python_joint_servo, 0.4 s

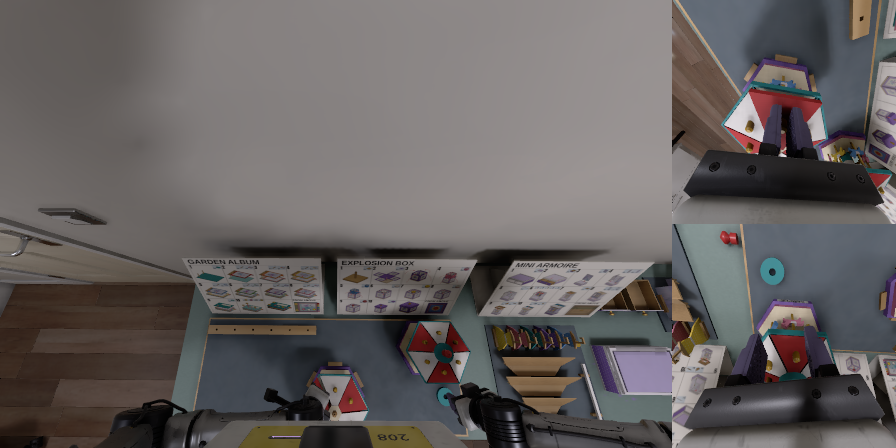R joints -2 74 -91 130 -4 -55 78, 22 -337 214, 0 0 -100, -25 97 0, 48. L joints -7 29 -86 123 -6 -94 -34, 16 62 207, 0 1 -100, 86 -51 0, 10. Torso joints 702. Base. Head 0 69. Camera 216 0 995, 36 0 -93, 0 -100 0
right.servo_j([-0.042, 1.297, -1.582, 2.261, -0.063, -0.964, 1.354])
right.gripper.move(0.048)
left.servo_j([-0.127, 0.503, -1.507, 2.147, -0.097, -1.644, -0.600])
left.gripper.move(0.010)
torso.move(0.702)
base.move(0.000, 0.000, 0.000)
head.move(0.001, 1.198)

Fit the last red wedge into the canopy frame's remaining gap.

left.servo_j([-0.127, 0.504, -1.508, 2.127, -0.099, -1.616, -0.598])
left.gripper.move(0.000)
